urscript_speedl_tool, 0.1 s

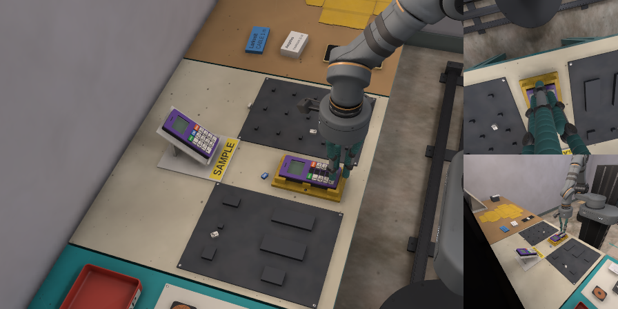R 166 992 785, 0 100 0, 17 0 -99, 19. Camera 1830, -5 76 65, 100 7 0

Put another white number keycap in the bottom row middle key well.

speedl(in_tool([0.000, 0.000, 0.015, -0.01, 0.04, -0.04]), a=5)
rq_move(223)
